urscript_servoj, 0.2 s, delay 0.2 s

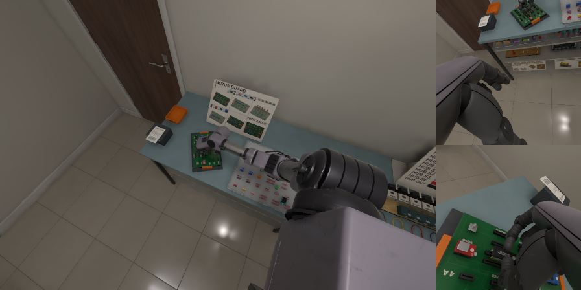R joints 2 26 78 46 -48 -33, 466 -428 64, 0 0 -100, 95 32 0, 2, tips 15 33 109, 22 56 110, 5 45 63, -12 43 56, -28 40 51. L joints 4 47 139 74 -100 -6, 347 279 370, -23 8 -97, -55 81 20, 96, tips 15 12 123, 26 -105 124, 5 -106 125, -16 -106 122, -40 -102 103. Torso joints 659. Base. Head -64 60. Camera 190 -60 936, 22 -45 -87, -90 -44 0
servoj([0.0317, 0.4554, 1.3599, 0.7947, -0.8387, -0.5703]) # right
rq_move(248) # right
set_thumb([0.015, 0.033, 0.109]) # right
set_index([0.022, 0.056, 0.110]) # right
set_middle([0.005, 0.045, 0.063]) # right
set_ring([-0.012, 0.043, 0.056]) # right
set_little([-0.028, 0.040, 0.051]) # right
servoj([0.0632, 0.8164, 2.4322, 1.2969, -1.7475, -0.0971]) # left
rq_move(0) # left
set_thumb([0.015, 0.012, 0.123]) # left
set_index([0.026, -0.105, 0.124]) # left
set_middle([0.005, -0.106, 0.125]) # left
set_ring([-0.016, -0.106, 0.122]) # left
set_little([-0.040, -0.102, 0.103]) # left
set_torso([0.659])
set_base([0.000, 0.000, 0.0000])
set_head([-1.1178, 1.0488])

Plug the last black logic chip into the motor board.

servoj([0.0850, 0.4468, 1.2851, 0.8431, -0.8540, -0.6794]) # right
rq_move(255) # right
set_thumb([0.017, 0.047, 0.102]) # right
set_index([0.021, 0.044, 0.102]) # right
servoj([0.0636, 0.8177, 2.4308, 1.2987, -1.7460, -0.0970]) # left
set_base([0.000, 0.000, 0.0001])
